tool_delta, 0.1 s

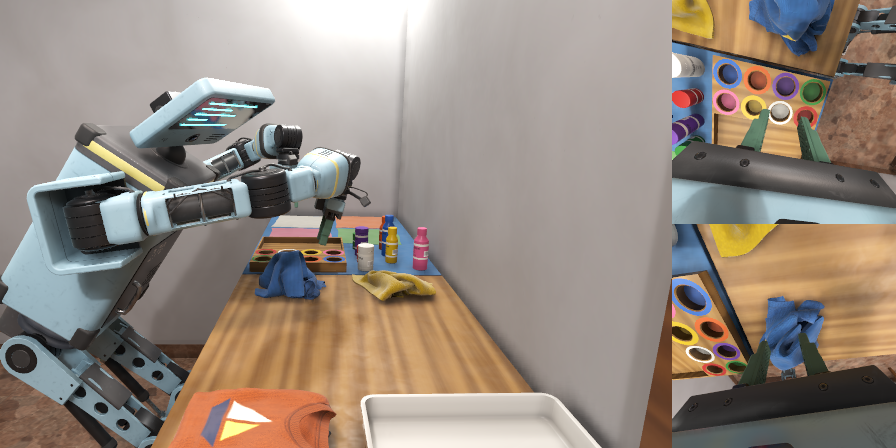R -32 310 1203, -26 96 -1, 14 3 -99, 41. L -146 249 1395, 1 99 -12, -100 1 -1, 40. Base. Camera 455, 0 22 98, 100 -2 0

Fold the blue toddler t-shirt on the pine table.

R506491522500498505500 L483501498500502498500 B500500500
